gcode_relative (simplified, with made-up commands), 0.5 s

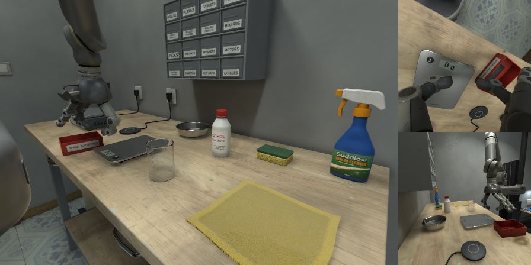R 383 364 967, 1 16 -99, -37 92 14, 48, tips 0 -37 158, 30 122 159, 0 35 160, -30 124 157. Camera 151 -307 1147, 70 65 -29, 68 -73 -1

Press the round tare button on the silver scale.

G91 G1 X9.4 Y-84.0 Z-9.5 A-1.2 B-15.7 C15.0 S47.9
